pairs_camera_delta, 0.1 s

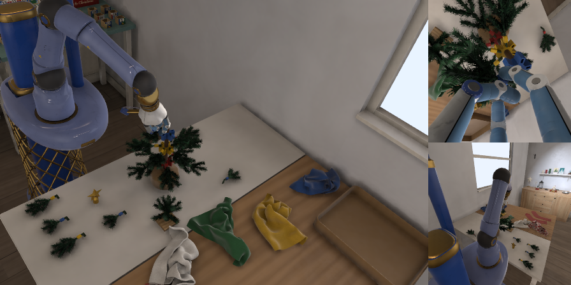R -199 -41 1306, 2 52 85, 52 -74 44, 10, tips 0 19 120, 9 2 147, -10 2 147. Base. Camera 1211, 13 -72 -68

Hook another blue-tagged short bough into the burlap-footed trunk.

position x=+1 y=+1 z=+1 grip=+2 thumb thumb_x=+0 thumb_y=+0 thumb_z=+0 index index_x=-21 index_y=-3 index_z=-12 middle middle_x=+21 middle_y=-3 middle_z=-11 | base forward=+0 left=+0 turn_left=+0.0
